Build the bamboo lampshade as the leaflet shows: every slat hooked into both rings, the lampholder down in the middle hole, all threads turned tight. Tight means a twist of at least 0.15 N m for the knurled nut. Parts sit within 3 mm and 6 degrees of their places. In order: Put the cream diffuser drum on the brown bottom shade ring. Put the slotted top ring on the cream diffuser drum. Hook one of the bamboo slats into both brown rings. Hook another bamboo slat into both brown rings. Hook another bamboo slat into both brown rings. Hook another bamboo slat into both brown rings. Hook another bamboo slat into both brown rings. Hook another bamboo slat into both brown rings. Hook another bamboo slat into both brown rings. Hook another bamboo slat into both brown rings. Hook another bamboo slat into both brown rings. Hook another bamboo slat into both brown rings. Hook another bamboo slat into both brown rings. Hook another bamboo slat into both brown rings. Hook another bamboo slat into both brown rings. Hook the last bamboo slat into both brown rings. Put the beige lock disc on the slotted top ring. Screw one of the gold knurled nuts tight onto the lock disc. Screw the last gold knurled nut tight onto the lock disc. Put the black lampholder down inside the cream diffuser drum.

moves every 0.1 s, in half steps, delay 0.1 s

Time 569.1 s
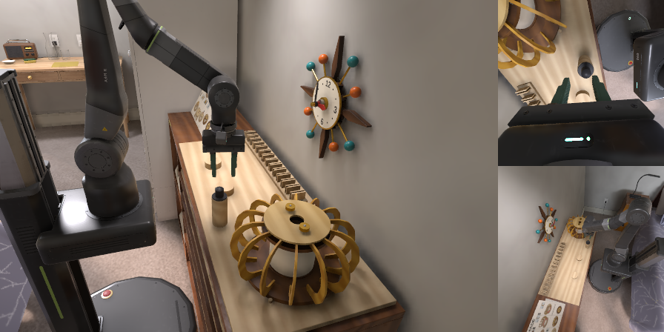C530 R486617439500600499401500490042e419495446

R491534502
R498526500
R500514500
hold
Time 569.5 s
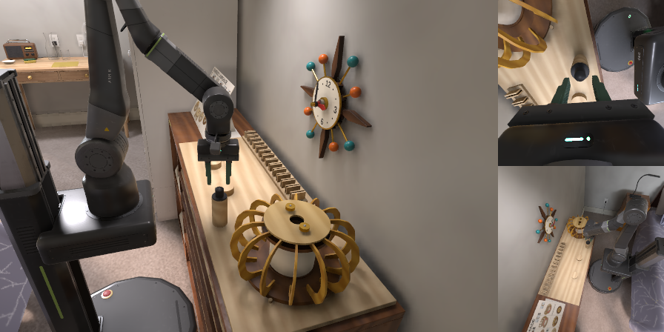C530 R484625440500600500401499490042e424496447

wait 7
R500500500
hold
R500502500
R500500500
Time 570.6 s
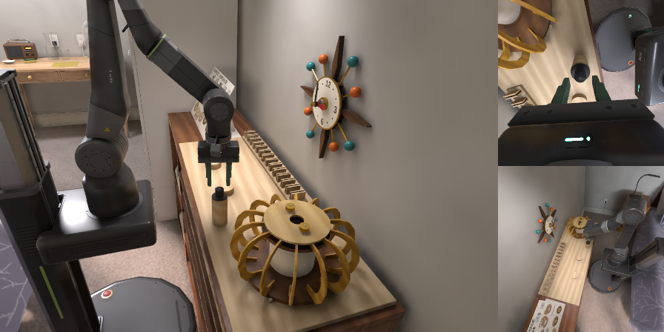C530 R484625440500600500401500490042e425496447

hold
R500500500
R500510500
R500522500
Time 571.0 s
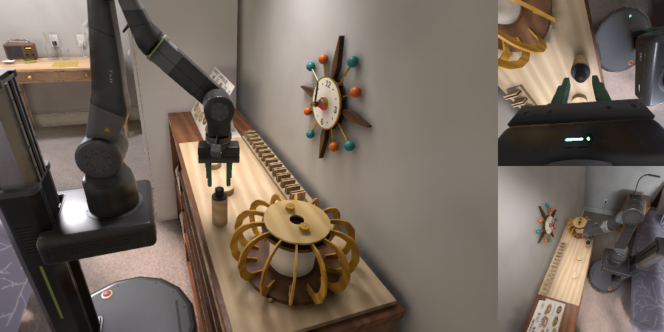C530 R484626440500600500401500490042e426496447

R500534500
R500538502
R498530502
R500518500
